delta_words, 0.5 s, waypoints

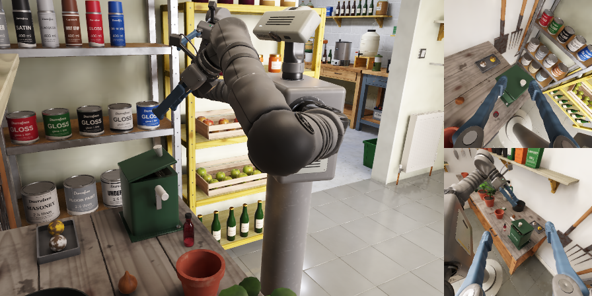R -74 86 1204, -24 43 -87, -95 -28 13, 124. L -139 202 881, -64 68 36, 38 -13 92, 52. Camera 1452, 1 33 94, 100 -2 0

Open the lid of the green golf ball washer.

R right 0 tipaway 0 L left 42 down 103 away 63 tipnear 2 ccw 11 tipright 11 open 1
